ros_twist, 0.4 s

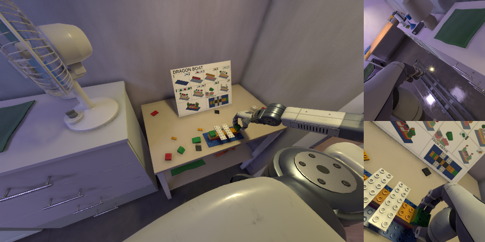R 343 -532 62, 0 0 -100, 98 -21 0, 28, tips 15 24 125, 24 67 125, 6 66 125, -10 43 56, -22 42 51. L 323 242 522, -5 4 -100, -45 -89 -2, 96, tips 15 12 123, 21 -106 124, 4 -106 125, -13 -107 122, -28 -104 102. Base. Head -29 48. Camera 119 -38 599, 58 -33 -74, -49 -87 0

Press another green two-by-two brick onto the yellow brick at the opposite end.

right_twist: {linear: {x: 0.000, y: 0.006, z: 0.031}, angular: {x: 0.02, y: -0.01, z: 0.02}}
right_gripper: {position: 0.052}
right_thumb: {thumb_x: 0.000, thumb_y: -0.025, thumb_z: 0.000}
right_index: {index_x: -0.001, index_y: 0.031, index_z: 0.001}
right_middle: {middle_x: 0.000, middle_y: 0.034, middle_z: 0.000}
right_ring: {ring_x: 0.001, ring_y: -0.004, ring_z: 0.010}
right_little: {little_x: -0.001, little_y: -0.002, little_z: 0.007}
left_twist: {linear: {x: 0.000, y: 0.000, z: 0.000}, angular: {x: 0.00, y: 0.00, z: 0.00}}
left_gripper: {position: 0.096}
left_thumb: {thumb_x: 0.000, thumb_y: 0.000, thumb_z: 0.000}
left_index: {index_x: 0.000, index_y: 0.000, index_z: 0.000}
left_middle: {middle_x: 0.000, middle_y: 0.000, middle_z: 0.000}
left_ring: {ring_x: 0.000, ring_y: 0.000, ring_z: 0.000}
left_little: {little_x: 0.000, little_y: 0.000, little_z: 0.000}
cmd_vel: {linear: {x: 0.000, y: 0.000}, angular: {z: 0.000}}
head: {pan: 0.00, tilt: 0.00}
